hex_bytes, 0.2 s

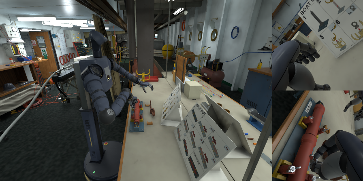R -43 575 1037, 25 97 -2, 14 -2 99, 2, tips 16 35 124, 16 59 125, 7 45 63, -10 43 56, -22 42 51. L 126 555 1370, 40 91 6, -89 38 24, 63, tips 15 -8 124, 20 -86 125, 4 -86 125, -12 -87 121, -27 -88 110. Base. Camera 708, -1 37 93, 100 3 0

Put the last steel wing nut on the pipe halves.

823A037F97F3884666FFF800800800800800800800800800800800800800800800800800800800800800557800800800800800800800800800800800800800800800800800800
